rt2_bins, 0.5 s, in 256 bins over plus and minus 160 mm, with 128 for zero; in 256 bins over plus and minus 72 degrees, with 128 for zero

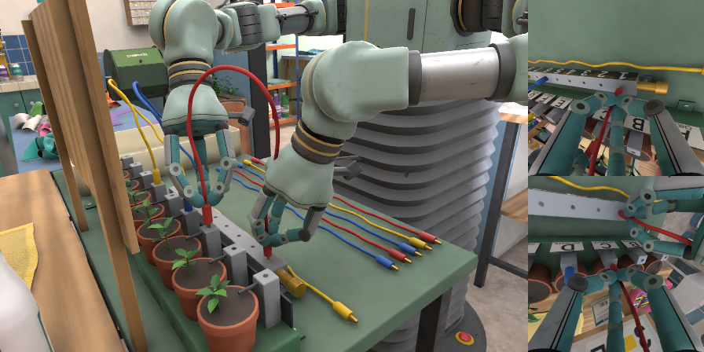R 648 133 141, 17 39 -90, 36 83 43, 1, tips 0 -7 145, 9 3 146, -9 4 146. L 575 182 74, 18 -38 -91, -37 82 -42, 1, tips 0 7 146, 8 -4 147, -9 -3 146. Base. Camera 826 552 348, -51 -77 -38, -82 57 -5

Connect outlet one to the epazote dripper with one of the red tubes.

0 128 128 125 128 128 128 255 128 130 127 125 126 127 131 127 127 128 128 126 128 128 128 255 128 128 128 128 128 128 128 128 128 128 128 128
